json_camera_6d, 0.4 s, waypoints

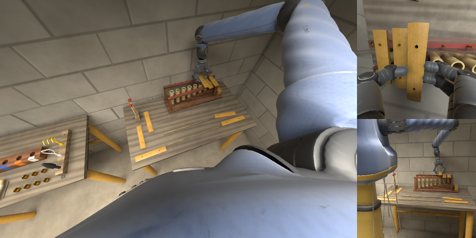R 200 -340 1025, 16 46 87, -93 37 -3, 32, tips 0 -29 159, 15 25 159, -15 25 159. Base. Head -16 58. Camera 928, 0 -52 -85
{"arm": {"position": [0.200, -0.340, 1.025], "rotation": [0.340, 0.803, -0.490, -0.927, 0.374, -0.030], "gripper": 0.032, "thumb": [0.000, -0.029, 0.159], "index": [0.015, 0.025, 0.159], "middle": [-0.015, 0.025, 0.159]}, "base": [0.000, 0.000, 0.000], "head": [-0.279, 1.018]}

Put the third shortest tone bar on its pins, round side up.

{"arm": {"position": [0.201, -0.338, 1.028], "rotation": [0.340, 0.804, -0.487, -0.927, 0.375, -0.029], "gripper": 0.017, "thumb": [0.000, -0.017, 0.153], "index": [0.015, 0.018, 0.156], "middle": [-0.015, 0.018, 0.157]}, "base": [0.000, 0.000, 0.000], "head": [-0.279, 1.017]}
